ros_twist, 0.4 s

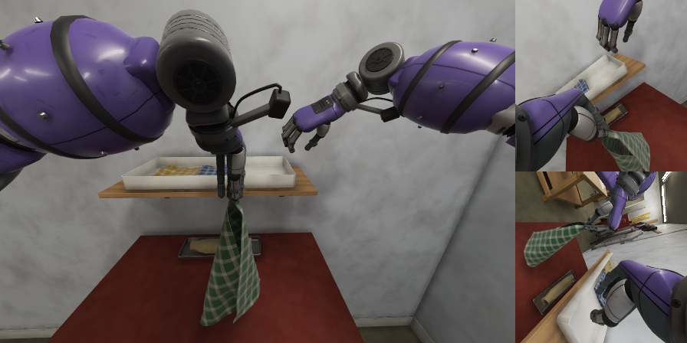R 573 -116 524, 59 11 -80, -19 98 0, 30, tips 15 24 124, 21 69 126, 4 69 125, -12 70 122. L 415 42 467, 0 0 -100, -100 1 0, 0, tips 15 -43 124, 22 -50 125, 4 -51 126, -13 -47 122. Base. Head 0 20. Camera 117 -1 620, 94 0 -34, 0 -100 0

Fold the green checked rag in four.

right_twist: {linear: {x: 0.000, y: 0.000, z: 0.000}, angular: {x: 0.00, y: 0.00, z: 0.00}}
right_gripper: {position: 0.030}
right_thumb: {thumb_x: 0.000, thumb_y: 0.000, thumb_z: 0.000}
right_index: {index_x: 0.000, index_y: 0.000, index_z: 0.000}
right_middle: {middle_x: 0.000, middle_y: 0.000, middle_z: 0.000}
right_ring: {ring_x: 0.000, ring_y: 0.000, ring_z: 0.000}
left_twist: {linear: {x: 0.000, y: 0.000, z: 0.000}, angular: {x: 0.00, y: 0.00, z: 0.00}}
left_gripper: {position: 0.000}
left_thumb: {thumb_x: 0.000, thumb_y: 0.000, thumb_z: 0.000}
left_index: {index_x: 0.000, index_y: 0.000, index_z: 0.000}
left_middle: {middle_x: 0.000, middle_y: 0.000, middle_z: 0.000}
left_ring: {ring_x: 0.000, ring_y: 0.000, ring_z: 0.000}
cmd_vel: {linear: {x: -0.275, y: 0.039}, angular: {z: -0.007}}
head: {pan: 0.00, tilt: 0.00}
